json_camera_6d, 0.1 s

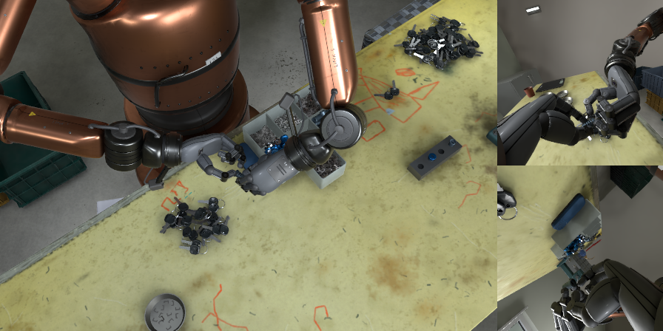R -15 11 873, 80 57 -18, 58 -65 50, 4, tips 14 27 90, 15 51 91, 5 37 62, -9 34 55. L -8 20 876, -48 13 87, 61 -66 44, 0, tips 13 -31 105, 13 -50 106, 6 -37 57, -8 -35 50. Camera 913, -6 -47 -88
{"right": {"position": [-0.015, 0.011, 0.873], "rotation": [-0.167, 0.506, 0.846, 0.578, -0.645, 0.500], "gripper": 0.004, "thumb": [0.014, 0.027, 0.090], "index": [0.015, 0.051, 0.091], "middle": [0.005, 0.037, 0.062], "ring": [-0.009, 0.034, 0.055]}, "left": {"position": [-0.008, 0.020, 0.876], "rotation": [-0.628, -0.741, -0.238, 0.611, -0.659, 0.439], "gripper": 0.000, "thumb": [0.013, -0.031, 0.105], "index": [0.013, -0.050, 0.106], "middle": [0.006, -0.037, 0.057], "ring": [-0.008, -0.035, 0.050]}}

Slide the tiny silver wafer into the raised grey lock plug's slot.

{"right": {"position": [-0.021, 0.005, 0.873], "rotation": [-0.167, 0.506, 0.846, 0.578, -0.645, 0.500], "gripper": 0.005, "thumb": [0.014, 0.027, 0.090], "index": [0.015, 0.051, 0.091], "middle": [0.005, 0.037, 0.062], "ring": [-0.009, 0.034, 0.056]}, "left": {"position": [-0.008, 0.023, 0.881], "rotation": [-0.633, -0.735, -0.243, 0.607, -0.666, 0.432], "gripper": 0.000, "thumb": [0.014, -0.035, 0.103], "index": [0.014, -0.045, 0.104], "middle": [0.006, -0.037, 0.057], "ring": [-0.008, -0.035, 0.049]}}
